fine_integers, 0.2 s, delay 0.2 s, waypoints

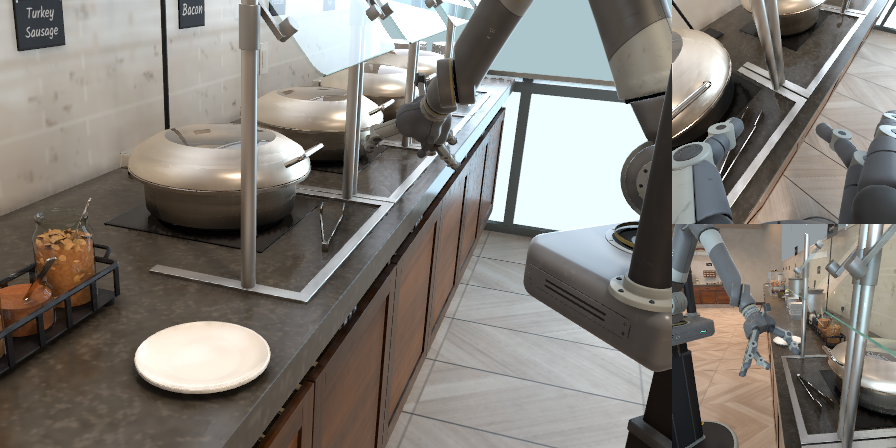R 702 55 192, 76 -8 -65, -20 -97 -12, 100, tips 0 -68 176, 30 123 158, 0 55 178, -30 123 158. Camera -601 861 574, 84 -42 -35, -43 -90 5
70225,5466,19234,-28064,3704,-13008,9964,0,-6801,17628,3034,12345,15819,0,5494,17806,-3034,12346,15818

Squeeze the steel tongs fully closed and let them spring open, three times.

71486,10380,13234,-29083,5283,-11668,7246,0,-5329,17590,3034,12496,15713,0,4294,17806,-3034,12496,15713
